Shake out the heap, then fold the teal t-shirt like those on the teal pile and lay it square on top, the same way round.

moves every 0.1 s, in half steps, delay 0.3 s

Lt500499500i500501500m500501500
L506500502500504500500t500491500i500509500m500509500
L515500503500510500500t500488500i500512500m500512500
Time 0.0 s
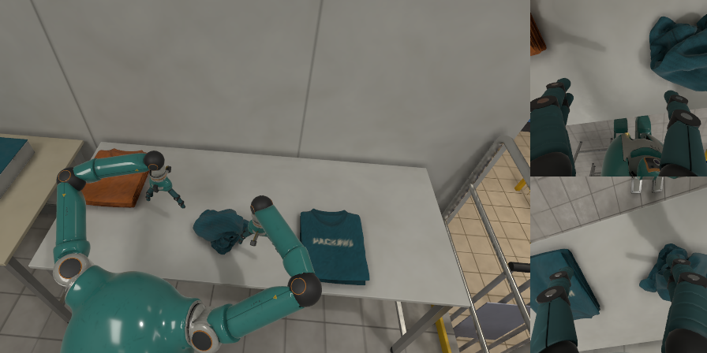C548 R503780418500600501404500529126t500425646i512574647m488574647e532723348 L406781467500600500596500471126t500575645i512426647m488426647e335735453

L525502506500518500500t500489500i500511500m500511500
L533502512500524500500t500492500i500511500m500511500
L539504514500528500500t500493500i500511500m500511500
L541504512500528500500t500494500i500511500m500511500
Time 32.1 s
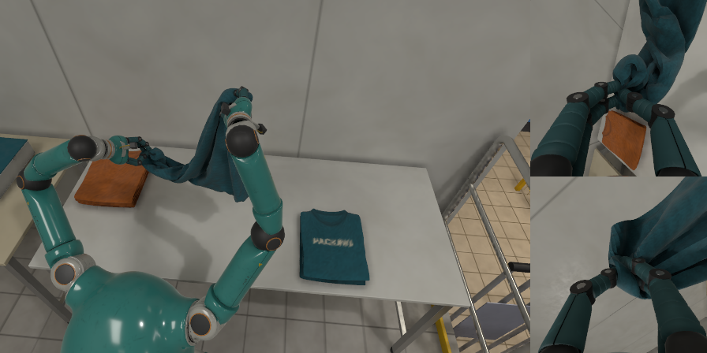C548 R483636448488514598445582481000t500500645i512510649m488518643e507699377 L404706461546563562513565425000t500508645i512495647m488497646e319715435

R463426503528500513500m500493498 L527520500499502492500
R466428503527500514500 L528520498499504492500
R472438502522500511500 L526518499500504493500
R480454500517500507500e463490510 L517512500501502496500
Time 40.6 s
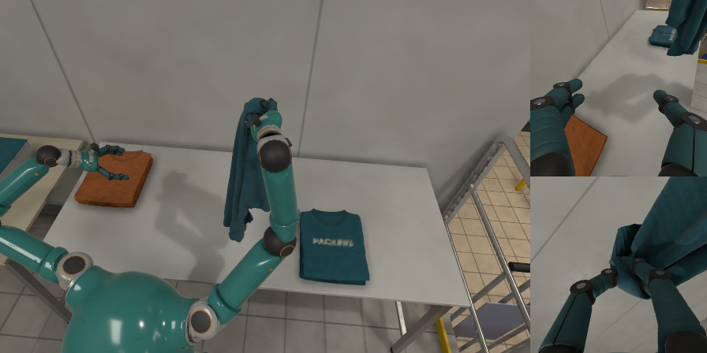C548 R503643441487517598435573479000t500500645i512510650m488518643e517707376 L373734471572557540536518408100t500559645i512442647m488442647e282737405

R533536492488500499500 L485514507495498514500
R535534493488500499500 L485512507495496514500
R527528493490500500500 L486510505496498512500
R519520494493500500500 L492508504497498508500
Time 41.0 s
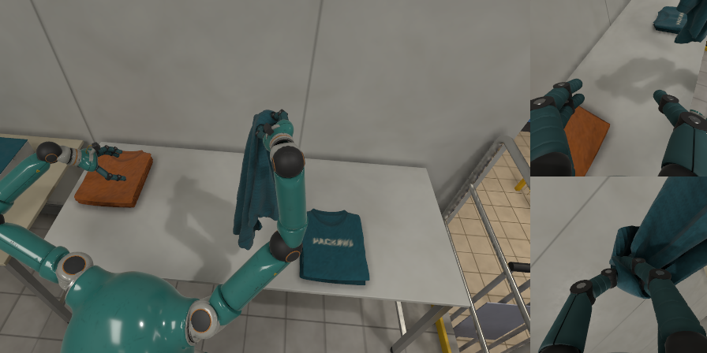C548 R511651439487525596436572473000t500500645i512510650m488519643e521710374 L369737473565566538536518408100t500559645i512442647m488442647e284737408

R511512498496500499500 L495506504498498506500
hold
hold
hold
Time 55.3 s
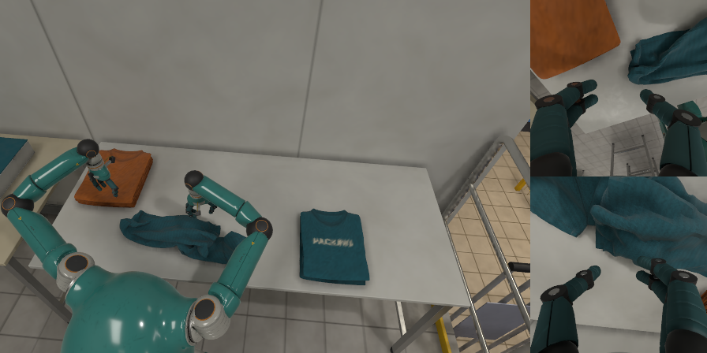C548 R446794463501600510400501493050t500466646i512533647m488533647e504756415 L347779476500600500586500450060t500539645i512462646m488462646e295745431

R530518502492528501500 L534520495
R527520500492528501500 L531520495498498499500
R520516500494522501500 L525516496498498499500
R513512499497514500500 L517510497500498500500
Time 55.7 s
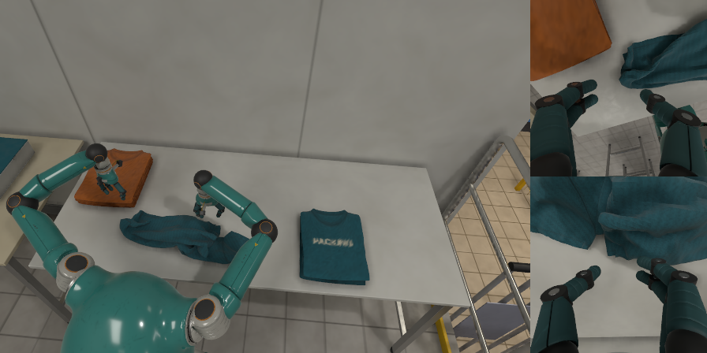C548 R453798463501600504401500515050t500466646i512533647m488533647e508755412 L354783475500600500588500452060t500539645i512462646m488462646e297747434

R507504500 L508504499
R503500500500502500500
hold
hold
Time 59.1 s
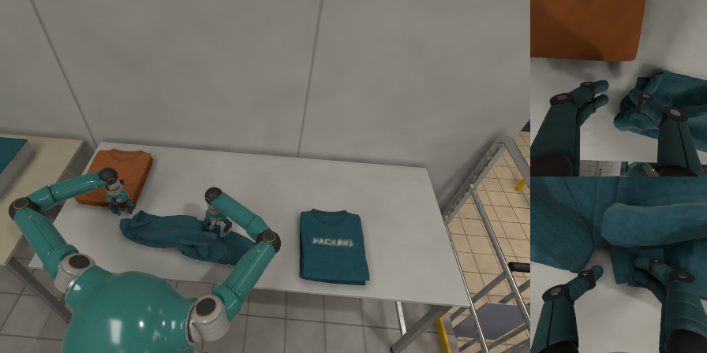C548 R458826464500600500401500513043t500469645i512530646m488530646e511769411 L351819480500600500600500496028t500523646i512478647m488478647e294754433

Rm500502501
Rm500502501
Ri500501501
Rm500502501
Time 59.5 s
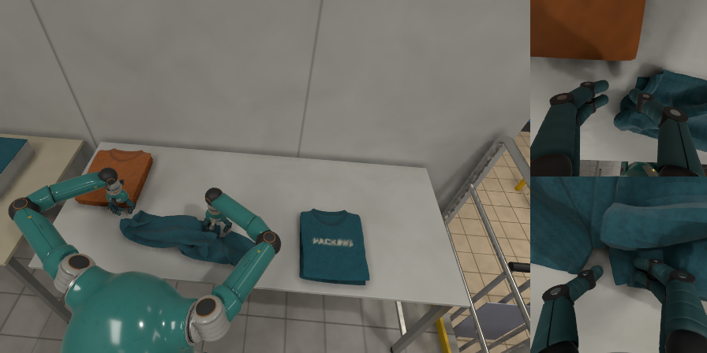C548 R458826464499600500401499513043t500469645i512530646m488529646e510769411 L351819480500600500600500496028t500523646i512478647m488478647e294754433

hold
L500502500500502500500
R501502498 L500508503500504500500
L502516504500508500500
Ri500501500 L505522506500512500500
L505524506500514500500
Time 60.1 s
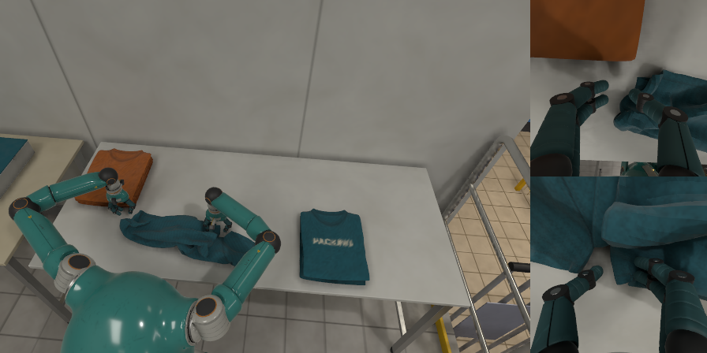C548 R458826464500600500401500513044t500469645i512530647m488530647e511769411 L351819480500600500600500495028t500523646i512478647m488478647e294755433

Rm500501500 L505520504500514500500
L509512501500512500500
L513506499
L516504499
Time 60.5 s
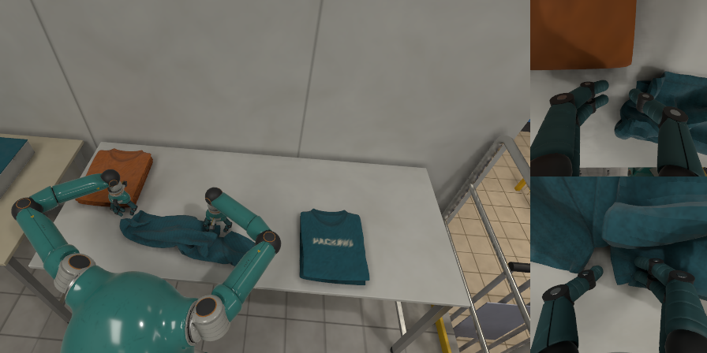C548 R458826464500600500401500513044t500469645i512530647m488530647e511769411 L352824481500600500599500486028t500523646i512478647m488478647e295757434

L521502495
L524502495
L521500495
L515500496
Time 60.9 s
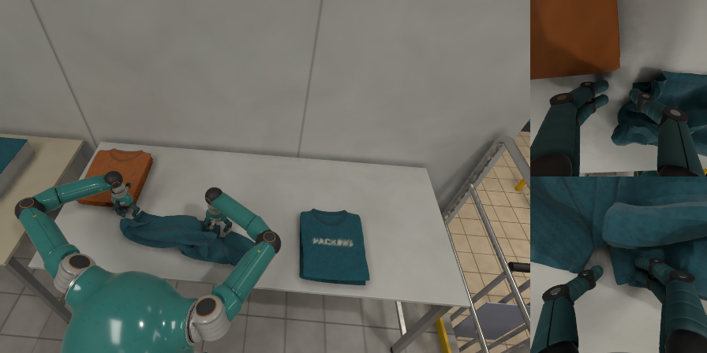C548 R458826464500600500401500513044t500469645i512530647m488530647e511769411 L355825481500600500598500482028t500523646i512478647m488478647e297758436

hold
hold
L500500500
hold
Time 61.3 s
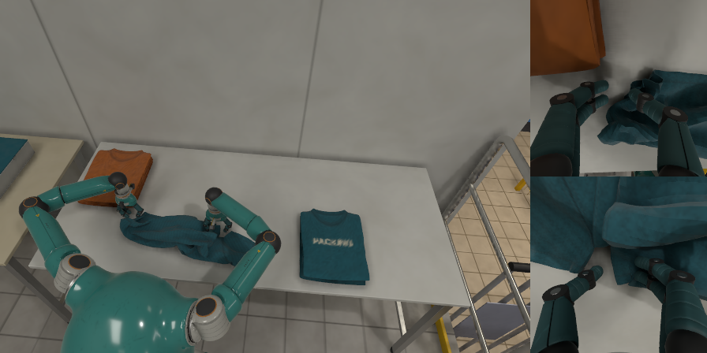C548 R458826464500600500401500513044t500469645i512530647m488530647e511769411 L359825480500600500598500482028t500523646i512478647m488478647e298759438

hold
Rm500500499 L500502500
L500504500
L500506500
Ri500500499 L500508500
Rm500500501 L500510500
L500512500
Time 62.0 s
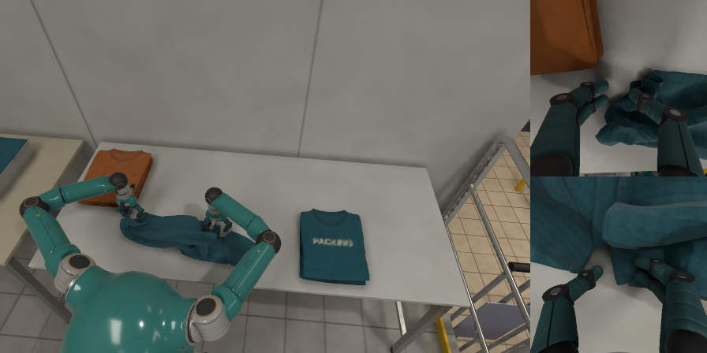C548 R458826464500600500401500513044t500469645i512530647m488530646e511769411 L359826480500600500598500482028t500523646i512478647m488478647e298760438

Ri500500501 L501512498502502501500
Ri500500501 L500500500500500500500
hold
hold
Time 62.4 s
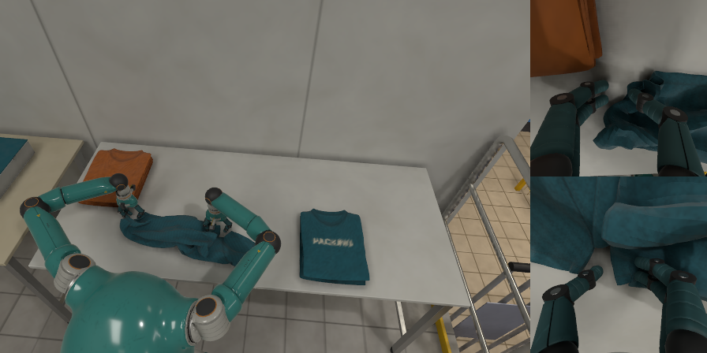C548 R458826463500600500401500513044t500469645i512530646m488530646e511769411 L359827480501600500598499482027t500522645i512478647m488478647e298760438

hold
Lt500501500
hold
L500498500
L497490500500502503500
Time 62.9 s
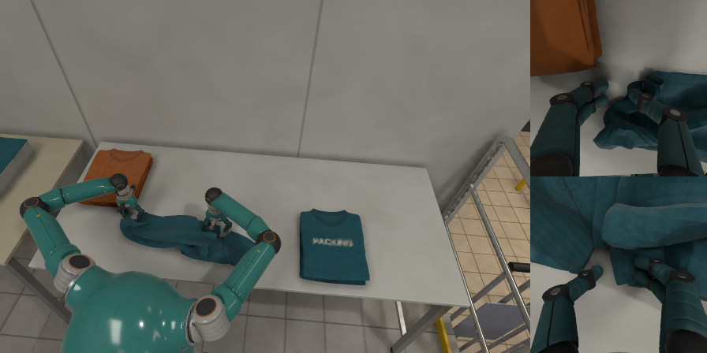C548 R458826463500600500401500513044t500469645i512530647m488530647e511769411 L359827480501600500598499482027t500523645i512478647m488478647e298760438

L497482500
L497474500
L500474500
L506480499
L511486498
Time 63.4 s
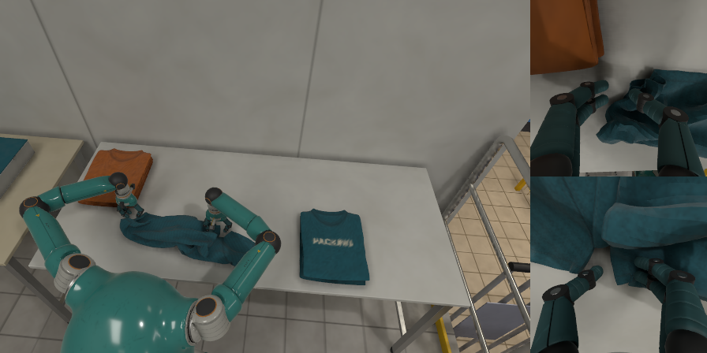C548 R458826463500600500401500513044t500469645i512530647m488530647e511769411 L358823480500600500598501481028t500523645i512478647m488478647e298759437

L515492496
L518496496
hold
L503500500
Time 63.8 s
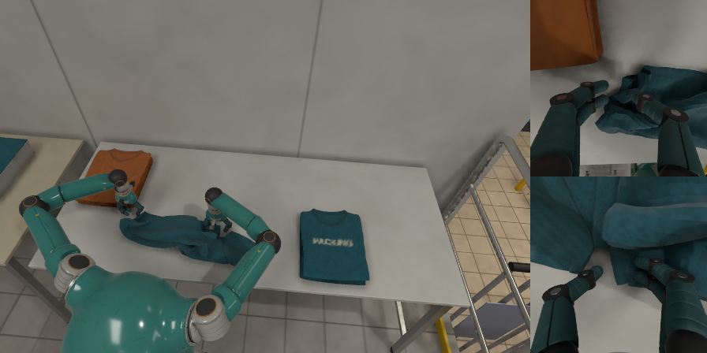C548 R458826463500600500401500513044t500469645i512530647m488530647e511769411 L360820479499600500598501481028t500523645i512478647m488478647e299758438

hold
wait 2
L499504502
L498506503
L496508505
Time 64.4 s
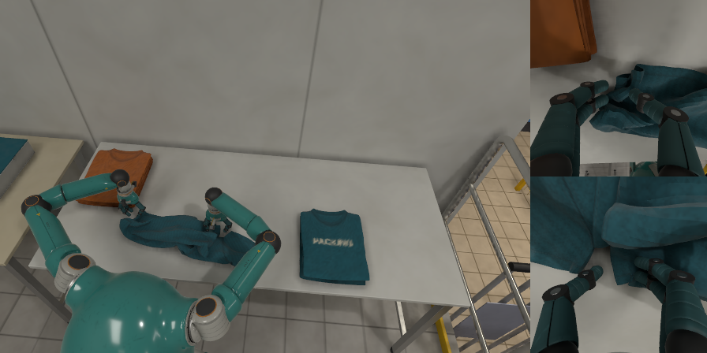C548 R458826463500600500401500513044t500469645i512530647m488530647e511769411 L362820479499600500598501481028t500523645i512478647m488478647e300759439

L496508505
L496510505
L498512503
L499512502
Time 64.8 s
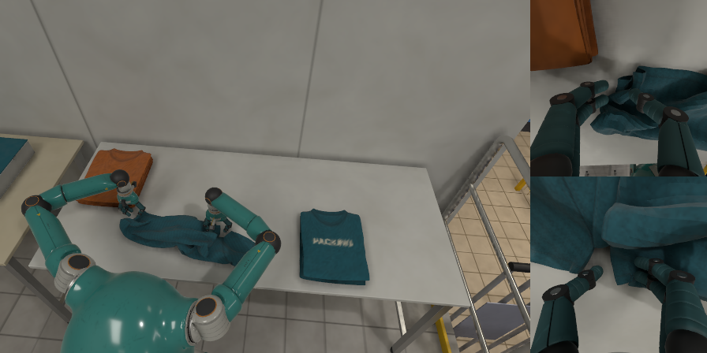C548 R458826463500600500401500513044t500469645i512530647m488530647e511769411 L361821480500600500598500481028t500523645i512478647m488478647e300759439

L499510502
L500512500
L500512500
L500512500
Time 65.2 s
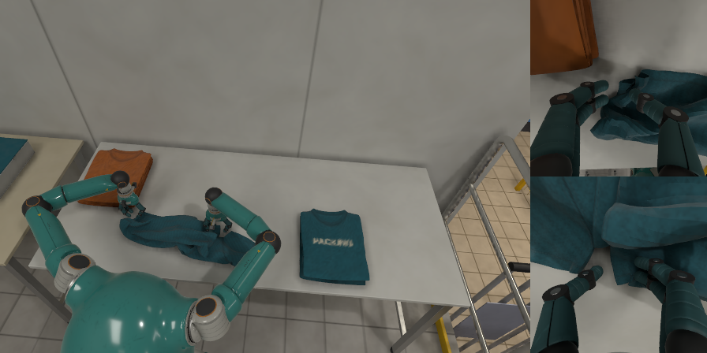C548 R458826463500600500401500513044t500469645i512530647m488530647e511769411 L361823480499600500598501481028t500523645i512478647m488478647e300760439

L500512500
L500512500500498500500
L500510500
L500512500
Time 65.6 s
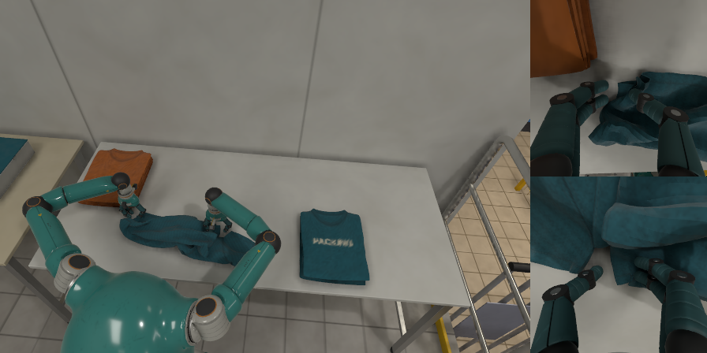C548 R458826463500600500401500513044t500469645i512530647m488530647e511769411 L361826480499600500598501481028t500523645i512478647m488478647e300761439

L500516500
R500500500 L499500502t500501501
hold
hold
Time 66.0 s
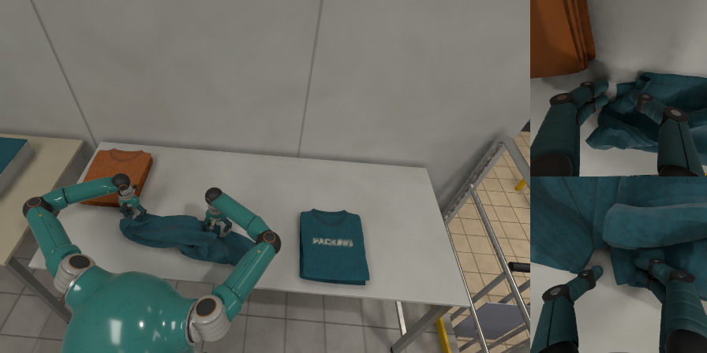C548 R458826463500600500401500513044t500469645i512530647m488530647e511769411 L361827480500600500598500482026t500522644i512478647m488478647e300761439

Lt500501501
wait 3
Rt500504500i500495500m500495500 L498502499t500495500i500505500m500505500
hold
Rt500504500i500495500m500495500 Lt500494500i500505500m500505500
Rt500504500i500495500m500495500 Lt500495500i500505500m500505500
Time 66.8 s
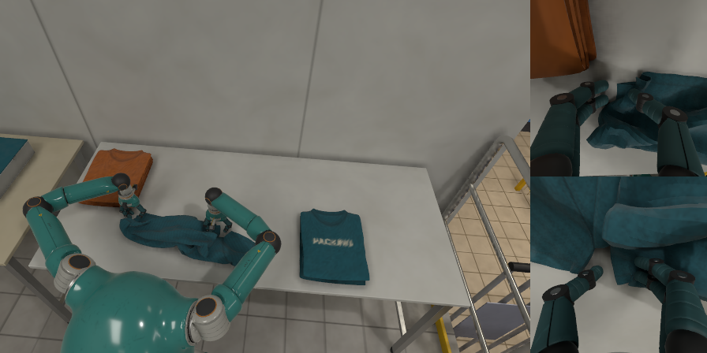C548 R458826463500600500401500513044t500469645i512530647m488530647e511769411 L361827480500600500598500482027t500523646i512478647m488478647e300761439

Rt500504500i500495500m500495500 Lt500495500i500505500m500505500
Rt500504500i500495500m500495500 Lt500495500i500505500m500505500
Rt500504500i500495500m500495500 Lt500495500i500505500m500506500
Rt500504500i500495500m500495500 Lt500495500i500505500m500506500
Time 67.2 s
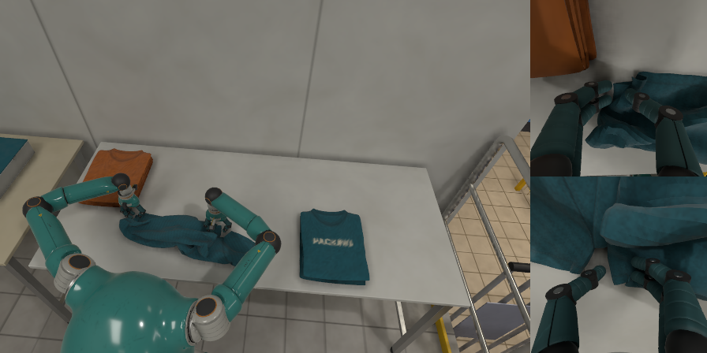C548 R458826463500600500401500513034t500474645i512525647m488525647e511769411 L361826480500600500598500482016t500517646i512484647m488484647e300761439

Rt500504500i500495500m500495500 Lt500495500i500506500m500506500
R499502502t500504500i500495500m500495500 L500504500t500495500i500506500m500506500
R499504502t500504500i500495500m500495500 Lt500495500i500506500m500506500
R502506501t500504500i500495500m500495500 L499506502t500495500i500506500m500506500
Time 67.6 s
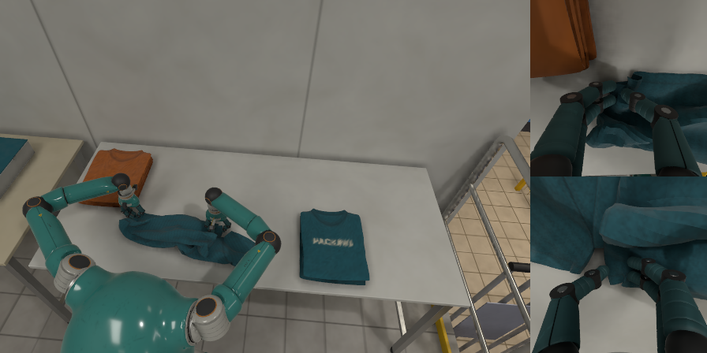C548 R458826463500600500401500513022t500479645i512519647m488518647e511769411 L361826480500600500598500482003t500511646i512490647m488491647e300761439

R502508501t500504500i500495500m500495500 Lt500495500i500506499m500506499
Rt500504500i500495500m500495500 Lt500498499i500502499m500503499
Rt500504500i500495500m500495500 L497506500t500487494i500510495m500512495
R503506500t500504500i500495500m500495500 Lt500477486i500518490m500519489
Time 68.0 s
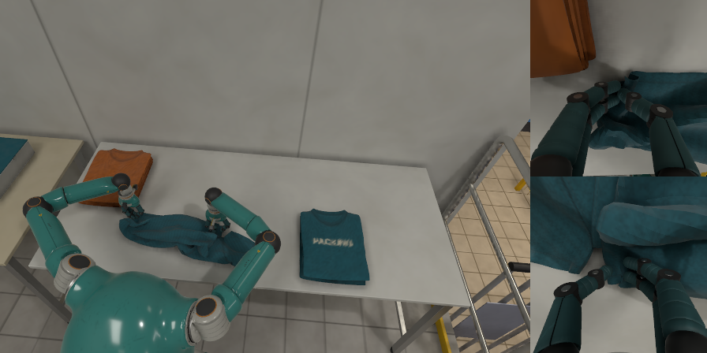C548 R458826464500600500401500513013t500483645i512514647m488514647e510769411 L361826480500600500598500482000t500507646i512495647m488495648e300761439

Rt500504500i500495500m500496500 L498504499t500471480i500523486m500524485
Rt500505500i500496500m500496500 Lt500474482m500522486
Rt500505500i500495500m500496500 L500504500
Rt500505500i500495500m500495500
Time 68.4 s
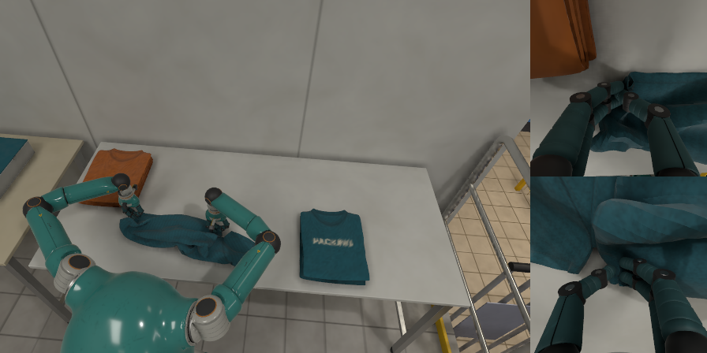C548 R458826464499600500401499513003t500488645i512508646m488507646e510769411 L361827480500600500598500482000t500502644i512500646m488500646e300761439

Rt500506500i500495500m500495500 Li500518489m500520488
Rt500507497i500495498m500495498 L499504502
Rt500519490i500486493m500486493
R503506500t500529482i500477487m500477487
